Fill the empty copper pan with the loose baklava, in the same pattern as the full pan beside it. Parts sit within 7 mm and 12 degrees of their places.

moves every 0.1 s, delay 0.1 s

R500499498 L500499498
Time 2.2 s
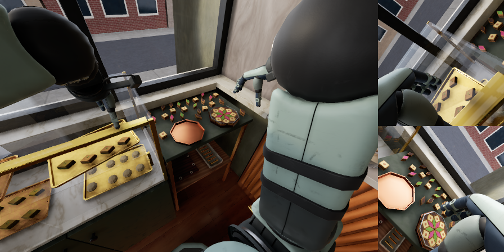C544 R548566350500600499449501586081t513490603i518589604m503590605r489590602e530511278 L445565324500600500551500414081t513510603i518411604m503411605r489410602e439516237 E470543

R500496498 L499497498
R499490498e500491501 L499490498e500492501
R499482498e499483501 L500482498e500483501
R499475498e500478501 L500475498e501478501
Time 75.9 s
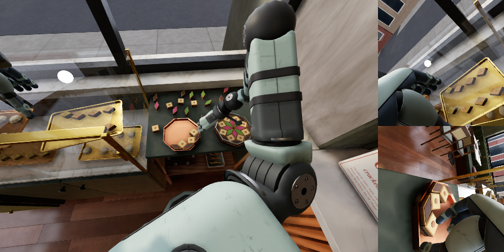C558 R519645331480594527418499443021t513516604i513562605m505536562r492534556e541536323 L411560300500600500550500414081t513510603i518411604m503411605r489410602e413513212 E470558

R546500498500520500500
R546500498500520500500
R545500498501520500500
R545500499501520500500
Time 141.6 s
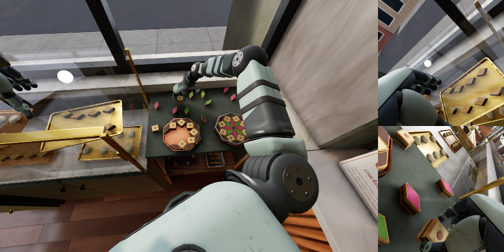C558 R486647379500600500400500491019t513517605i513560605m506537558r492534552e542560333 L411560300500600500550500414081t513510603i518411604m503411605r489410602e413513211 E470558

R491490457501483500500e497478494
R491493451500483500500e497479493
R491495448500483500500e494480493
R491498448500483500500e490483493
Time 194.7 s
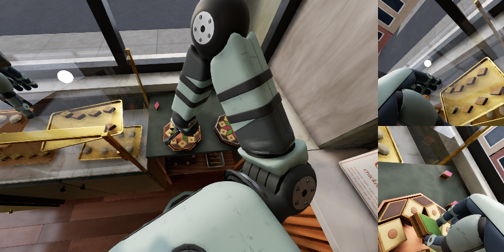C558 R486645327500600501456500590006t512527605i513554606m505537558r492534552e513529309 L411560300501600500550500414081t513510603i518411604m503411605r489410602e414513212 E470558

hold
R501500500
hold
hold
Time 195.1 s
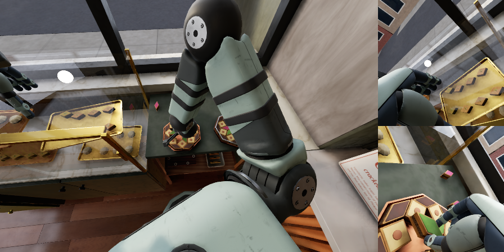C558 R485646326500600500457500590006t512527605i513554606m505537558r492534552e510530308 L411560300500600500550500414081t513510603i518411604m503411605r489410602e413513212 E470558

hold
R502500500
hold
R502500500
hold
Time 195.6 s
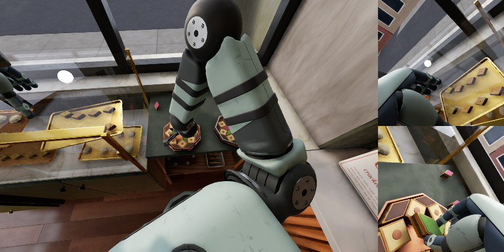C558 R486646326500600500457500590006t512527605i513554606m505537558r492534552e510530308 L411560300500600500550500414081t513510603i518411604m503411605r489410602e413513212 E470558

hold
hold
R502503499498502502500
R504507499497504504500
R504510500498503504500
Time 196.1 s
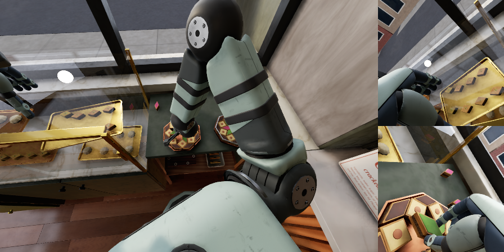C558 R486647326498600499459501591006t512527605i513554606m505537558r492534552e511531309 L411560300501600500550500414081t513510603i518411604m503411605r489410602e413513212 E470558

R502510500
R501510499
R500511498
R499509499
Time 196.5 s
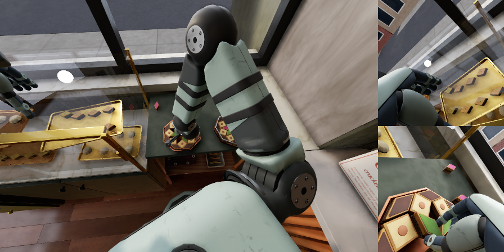C558 R486651326496600497460501592006t512527605i513554606m505537558r492534552e510535312 L411560300500600500550500414081t513510603i518411604m503411605r489410602e413513212 E470558

R499506499
R500504499
R500502499500499500500t501505499i501496499
Rt500502500i500498500
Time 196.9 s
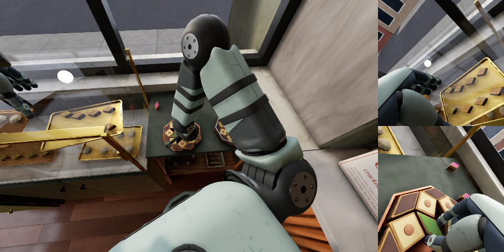C558 R486654326496600497460501592006t512527605i513554606m505537558r492534552e508538313 L411560300500600500550500414081t513510603i518411604m503411605r489410602e413513212 E470558

Rt500499500i500501500
hold
Rt500499500i500501500
Rt500499500i500501500
Rt500497500i500503500
Rt500495500i500504500m500500501r500500501
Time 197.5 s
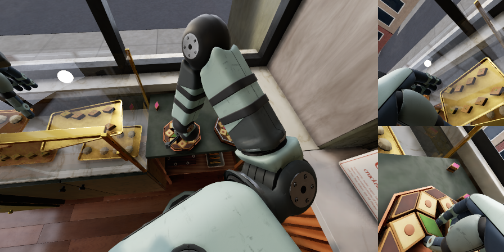C558 R486654326496600497459501591009t512525605i513556606m505536558r492534552e509538314 L411560300500600500550500414081t513510603i518411604m503411605r489410602e413513212 E470558

Rm500500502r500500502
Ri499500499r500500503
Rt500499499m500500502
Rm500500502r500500502
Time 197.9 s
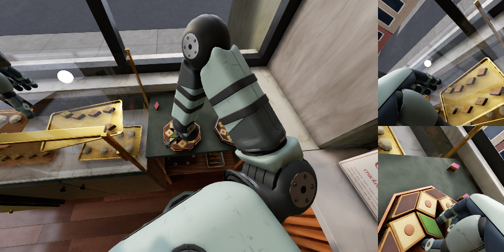C558 R486654326496600497459501591015t512520605i513559605m505536559r492534554e509538314 L411560300500600500550500414081t513510603i518411604m503411605r489410602e413513212 E470558

hold
Rm500500502
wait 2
R501492499
R501485500t500497500i500503500
R500482505500499500500t500496500i500504500
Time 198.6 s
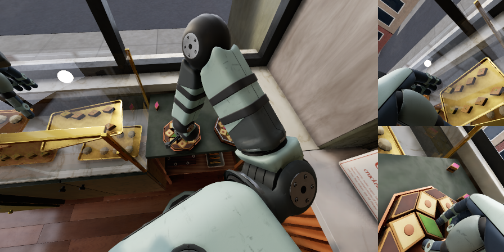C558 R486653326496600497459501591014t512520604i512558605m505536562r492534555e509537313 L411560300501600500550500414081t513510603i518411604m503411605r489410602e413513212 E470558

R499483513500496499500
R498487526501492499500
R497491535501489499500
R497496543500488499500
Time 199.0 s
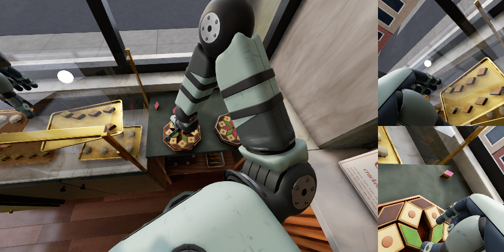C558 R485646332497600498454500589020t512517604i512562605m505536562r492534555e518531314 L411560300501600500550500414081t513510603i518411604m503411605r489410602e413513212 E470558

R495499547500486499500
R495503546501486499500
R495506544502486498500
R496507536502486499500
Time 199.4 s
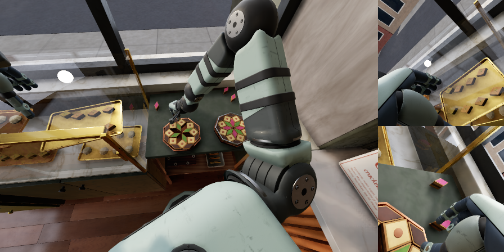C558 R482646351498600498438501578020t512517604i512562605m505536562r492534555e530535321 L411560300500600500550500414081t513510603i518411604m503411605r489410602e413513212 E470558

R496507528501486499500
R498506519501488499500
R500504511501492500500
R500501504501496500500
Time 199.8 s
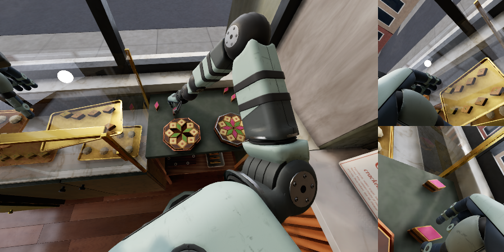C558 R480649364500600499424501565020t512516604i512562605m505536562r492534555e532542325 L411560300500600500550500414081t513510603i518411604m503411605r489410602e413513211 E470558

R500499500
hold
hold
hold
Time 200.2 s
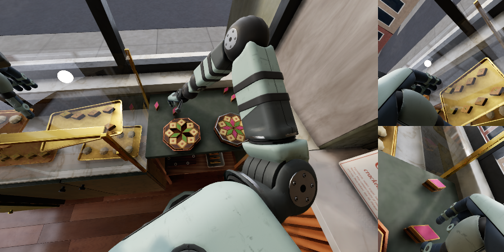C558 R480650365500600500421500562020t512516604i512562605m505536562r492534555e532543326 L411560300500600500550500414081t513510603i518411604m503411605r489410602e413513211 E470558

hold
R500500499
hold
hold
R500499499
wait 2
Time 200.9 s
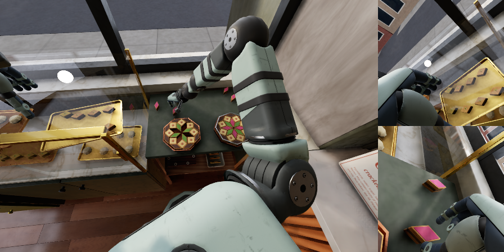C558 R480650365500600500422500562020t512516604i512562605m505536562r492534555e532543326 L411560300500600500550500414081t513510603i518411604m503411605r489410602e413513212 E470558

R500506499
R499512500500499500500t500502500i500499500
R499511500t500505500i500496500
R500506500
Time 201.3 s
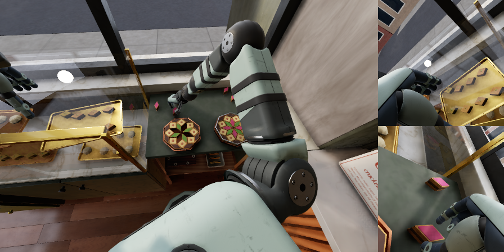C558 R479653366500600500421500561019t512517604i512562605m505536562r492534555e531545327 L411560300500600500550500414081t513510603i518411604m503411605r489410602e413513212 E470558

Rt500504500i500496500
Rt500503500i500496500
R501499498t500503500i500496500
Rt500503500i500496500
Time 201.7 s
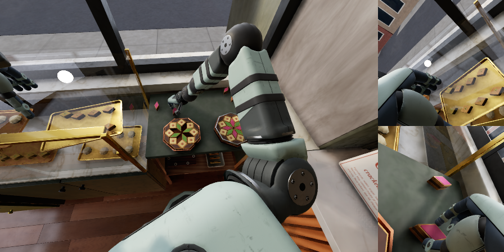C558 R479654366500600500421500561012t512522604i513557605m505536562r492534555e530547327 L411560300500600500550500414081t513510603i518411604m503411605r489410602e413513211 E470558

Rt500501500i500501500
R500495499t501503499i501496499r500500499
R501490499m500500498r500500498
R501483497i501495499m500500497
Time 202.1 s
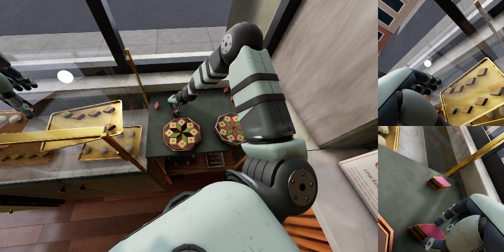C558 R479653365500600500421500561011t512523604i513556605m505536562r492534555e531546327 L411560300500600500550500414081t513510603i518411604m503411605r489410602e413513211 E470558

R502479493500501500500i500496499r500500498
R503479484t500504499m500500498r500500498e508482492
R504482476500501500500m500500498
R506487466500501500500r500501498
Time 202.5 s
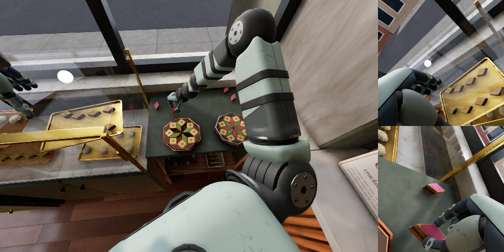C558 R480645361500600500422500562010t513523604i513555605m505536559r492534552e533540324 L411560300500600500550500414081t513510603i518411604m503411605r489410602e413513211 E470558

R508491458500502500500
R509496452
R509499450500501500500
R509501449500501500500
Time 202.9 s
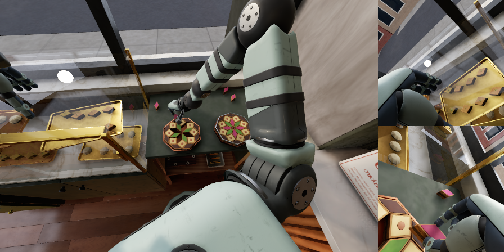C558 R484642344500600500423500564010t513523604i513555605m505536558r492535551e535532319 L411560300500600500550500414081t513510603i518411604m503411605r489410602e413513212 E470558

R509503453500502500500
R508505460
R506506469500501500500
R504506479500501500500
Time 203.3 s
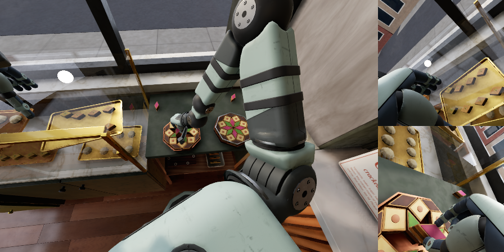C558 R487644326500600500425500566010t513523604i513555605m505536558r492535551e531529317 L411560300500600500550500414081t513510603i518411604m503411605r489410602e413513212 E470558

R503505487
R502502493
R501500497
hold
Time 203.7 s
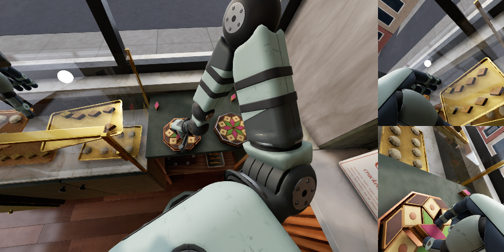C558 R488645321500600500425500566010t513523604i513555605m505536558r492535551e527530316 L411560300500600500550500414081t513510603i518411604m503411605r489410602e413513212 E470558

hold
R500502500500499499500
R500504499
R500506499500499499500
R500508499
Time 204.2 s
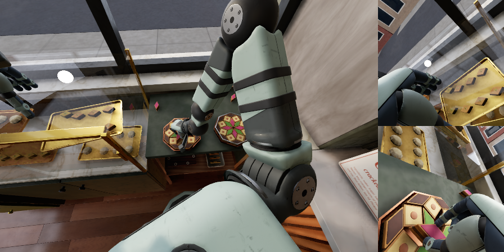C558 R488646321501600500425501566010t513523604i513555605m505536558r492535551e526531317 L411560300500600500550500414081t513510603i518411604m503411605r489410602e413513212 E470558

R501508499
R501507499
R501505499
R501503499t500502500i501497500
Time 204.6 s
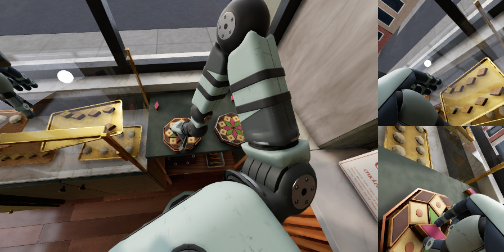C558 R488650321502600500424501565010t513523604i513555605m505536558r492535551e525534318 L411560300500600500550500414081t513510603i518411604m503411605r489410602e413513212 E470558

Rt500501500i500499500
Rt500499500i500501500
hold
Rt500499500i500501500
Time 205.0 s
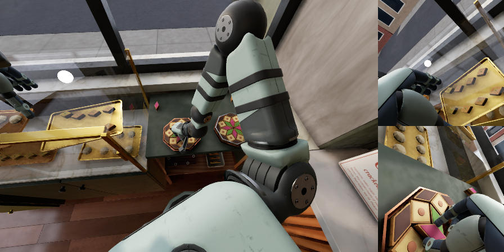C558 R488651321502600500424501565011t513522604i513556605m505536558r492535551e525535319 L411560300500600500550500414081t513510603i518411604m503411605r489410602e413513212 E470558

Rt500499500i500501500
Rt500498500i500502500
Rm500500501r500500501
R500500499t500498500i500502500m500500502r500499503
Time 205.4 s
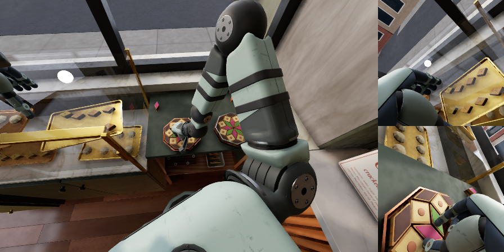C558 R488651321502600500424501565013t512521604i513558605m505536558r492535551e525535319 L411560300500600500550500414081t513510603i518411604m503411605r489410602e413513212 E470558

Rm500501503r500499504
Rm500500502
Ri500501500m500500502
hold
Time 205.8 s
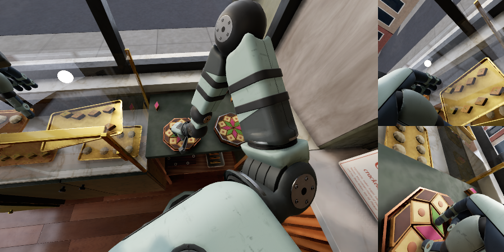C558 R488651321501600500424501565016t512519604i513560605m505536560r492534555e524535319 L411560300500600500550500414081t513510603i518411604m503411605r489410602e413513212 E470558

hold
R501494499m500500501
R502488500501499500500t500497500i499502500
R505485505501498499500
R511486511501498499500i500502500
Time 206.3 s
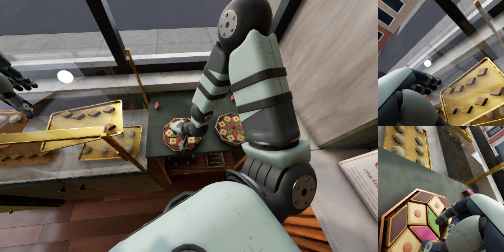C558 R488648321502600501424501565018t512518604i513561605m505536562r492534555e526533318 L411560300500600500550500414081t513510603i518411604m503411605r489410602e413513212 E470558

R519491521502496498500
R526497529503494498500r500500501
R531500536503493498500
R534500538503493497500
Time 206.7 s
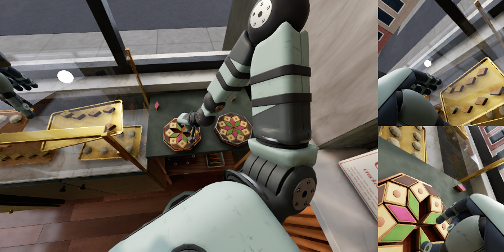C558 R496645332504600504420501560020t512517604i513562605m505536562r492534555e539530319 L411560300501600500550500414081t513510603i518411604m503411605r489410602e413513212 E470558

R535500539504492497500m500500501
R534499539504492497500
R533499539504492497500e530509500
R533499540504492498500e526510500
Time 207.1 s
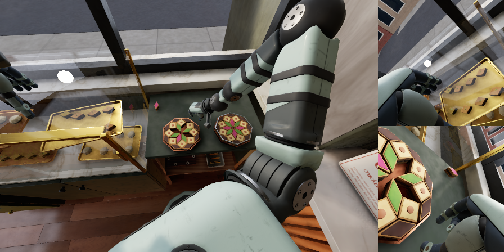C558 R510645349507599510413501550020t512517604i513562605m505536563r492534556e556533320 L411560300500600500550500414081t513510603i518411604m503411605r489410602e413513212 E470558

R534500539505492498500
R535500539505492498500
R534499540505492498500
R534499539504492498500
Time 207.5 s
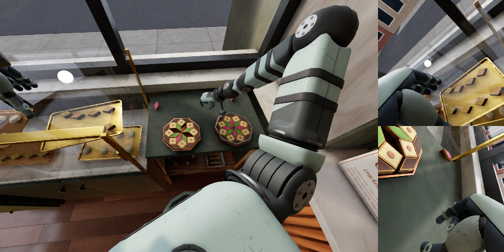C558 R524645366508598518408500539020t512517604i513562605m505536563r492534556e566537320 L411560300500600500550500414081t513510603i518411604m503411605r489410602e413513212 E470558

R533499539504493498500
R533499539505493498500
R534500539505493499500
R533502539505493499500
